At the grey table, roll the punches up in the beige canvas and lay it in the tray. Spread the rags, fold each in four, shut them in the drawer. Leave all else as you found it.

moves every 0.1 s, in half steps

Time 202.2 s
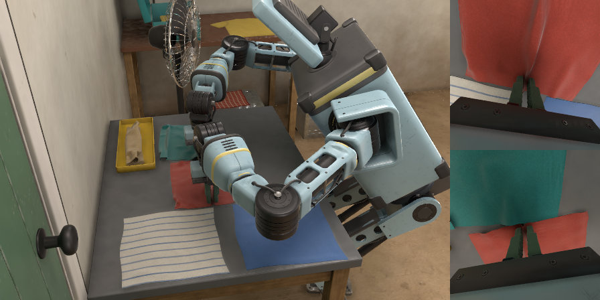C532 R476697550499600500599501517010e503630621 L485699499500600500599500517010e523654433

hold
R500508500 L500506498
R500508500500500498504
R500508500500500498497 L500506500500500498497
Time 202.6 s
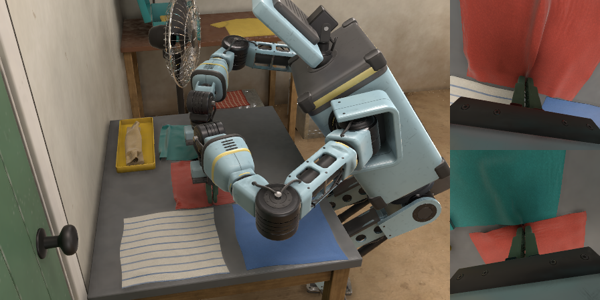C532 R476697550499600500599501517004e503630621 L485699499499600500599501517004e523654433

R500508500500500500497
L498508500
hold
R500506500 L500506498
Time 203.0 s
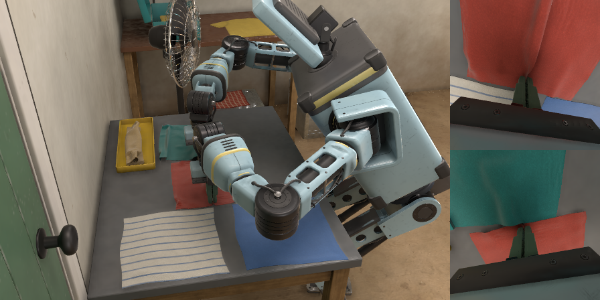C532 R476697550499600500599501517002e503630621 L485699499500600500599500517002e523654433

R500506500500500498505 L500506498500500500505
R500508500
hold
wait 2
R500490502 L500490500500500498500
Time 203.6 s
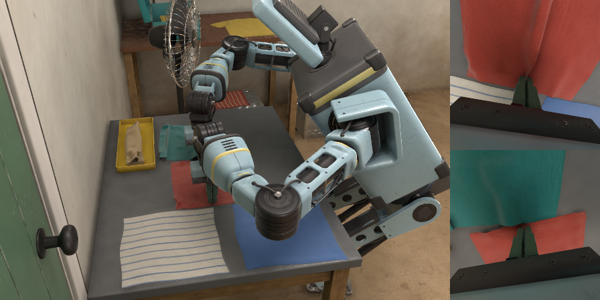C532 R476698550500600500599500516002e503630621 L485699499500600500599500517002e523654433

R502472502502500496500 L502472500500502496500
R504458502502500494500 L504458502502502496500
R506454502 L506454502502500494500
R508454502500500496500 L508452502
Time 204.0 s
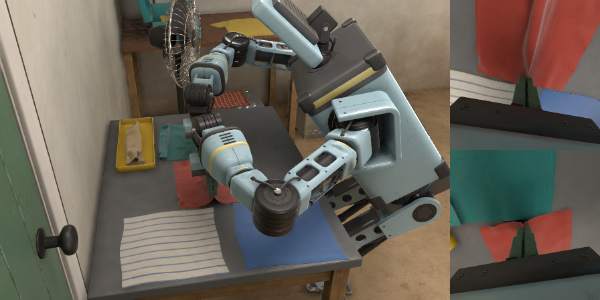C532 R476690550503600501599497517002e504627621 L486691499503600501599497516002e522651433

R510452504502500494500 L510450502500500494500e494466500
R514444503502500492500 L514444503502500490500e496448498
R520438505501500488500 L518438505501500488500e498440498
R526432507501500486500 L528432507501500488500e502438498
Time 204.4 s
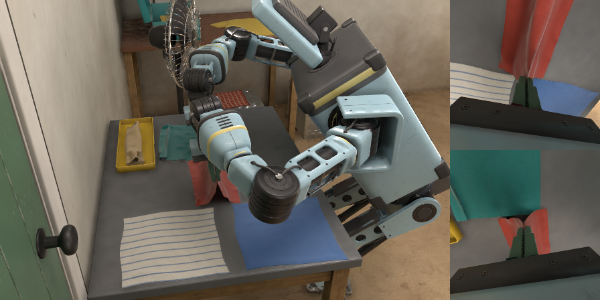C532 R480677551509600501598491516002e505621621 L489679500509600501598491516002e520641434

R532434507503500486500 L534432506503500486500e502448502
R538446506503500486500 L538446506503500486500e504456502
R540464508503498486500 L540464506501500486500e506466498
R542482510501500486500 L542482508501500486500e506482496
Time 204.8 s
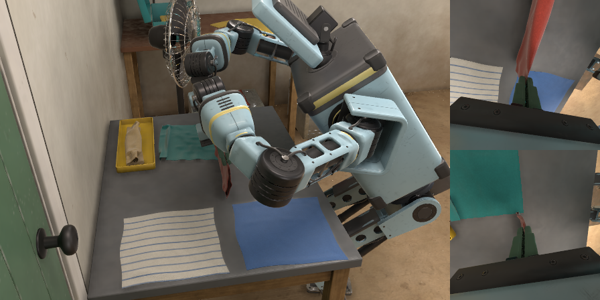C532 R488666552519598504597481517002e506616622 L497667502519598503597481516002e522631434

R544494510501500488500 L544494510503500488500
R546500510503500488500 L548500510501500488500
R552500510503500488500 L550500510501500488500
R554500510501500488500 L555500512503500488500
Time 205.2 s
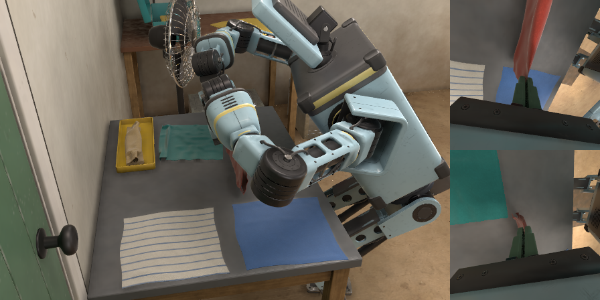C532 R499665555528596505595472516002e506617626 L508666504528596504595472516002e523631433

R557500512501500488500 L559500511503500488500
R563500511501500488500e503498518 L561502511501500488500
R559500511502500490500e505494520 L559502511502500490500
R536500508502500494500 L536500506502500494500
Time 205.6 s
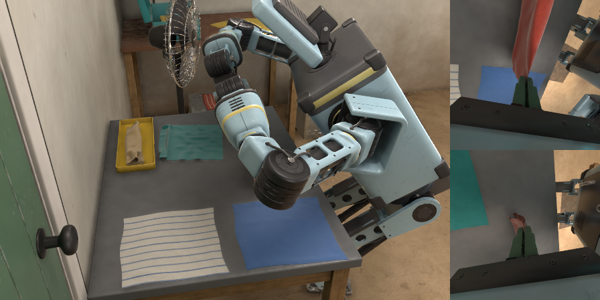C532 R512665557535593506592464516002e507616630 L521666506536593506592464515002e524631431

L512500501
R500500500500500498500 L500500500
hold
hold
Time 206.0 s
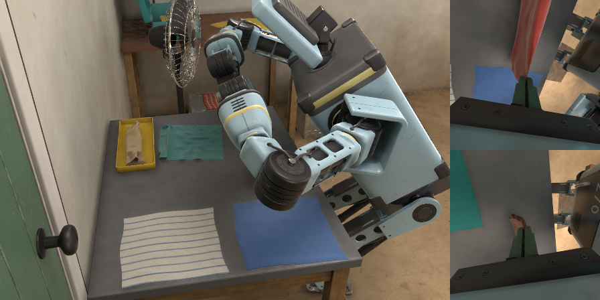C532 R513665558537593506591462516002e507616630 L523666506537593506592463515002e524632431

hold
hold
hold
hold
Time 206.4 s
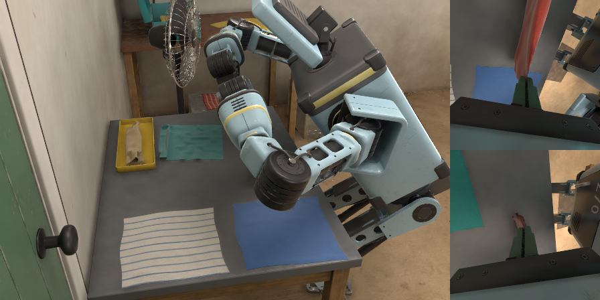C532 R513665558537593506591462516002e507616630 L523666506537593506592463515002e524632431

hold
hold
hold
hold
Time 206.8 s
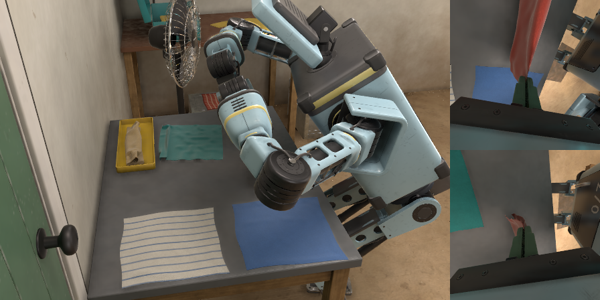C532 R513665558537593506591462516002e507616630 L523666506537593506592463515002e524632431

hold
hold
hold
hold
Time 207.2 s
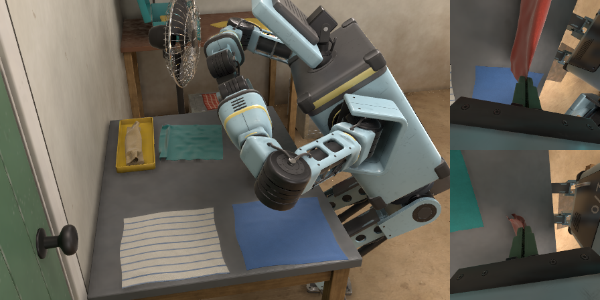C532 R513665558537593506591463516002e507616630 L523666506537593506592463515002e524632431

hold
hold
hold
hold
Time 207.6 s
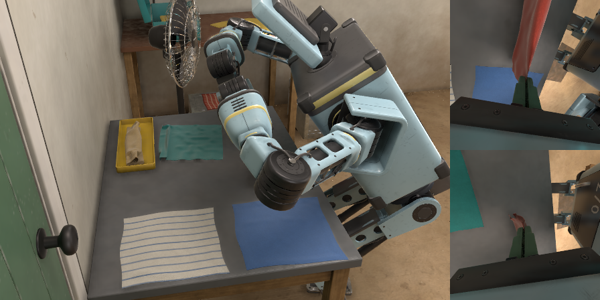C532 R513665558537593506591463516002e507616630 L523666506537593506592463515002e524632431

R500510496500500498500 L500512498500500496500
R500522492500500496500 L500522494500500494500
R496526492500500494500 L496526492500500494500e506510492
R492526494502502494500 L492528494500500496500
